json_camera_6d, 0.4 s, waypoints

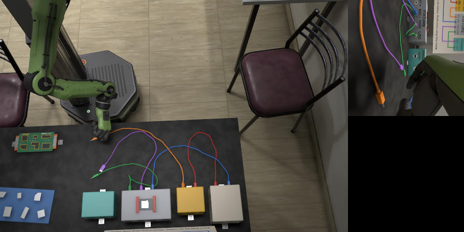R -351 87 1497, -63 65 44, 52 76 -38, 12, tips 18 28 106, 18 66 108, 6 44 74, -10 40 66. Base. Camera 1471, -2 -37 -93
{"arm": {"position": [-0.351, 0.087, 1.497], "rotation": [0.578, 0.007, 0.816, 0.523, 0.764, -0.377], "gripper": 0.012, "thumb": [0.018, 0.028, 0.106], "index": [0.018, 0.066, 0.108], "middle": [0.006, 0.044, 0.074], "ring": [-0.010, 0.040, 0.066]}, "base": [0.000, 0.000, 0.000]}

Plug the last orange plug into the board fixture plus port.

{"arm": {"position": [-0.357, 0.089, 1.516], "rotation": [0.615, 0.052, 0.787, 0.441, 0.804, -0.398], "gripper": 0.012, "thumb": [0.018, 0.028, 0.107], "index": [0.017, 0.066, 0.108], "middle": [0.006, 0.043, 0.074], "ring": [-0.010, 0.040, 0.066]}, "base": [0.000, 0.000, 0.000]}
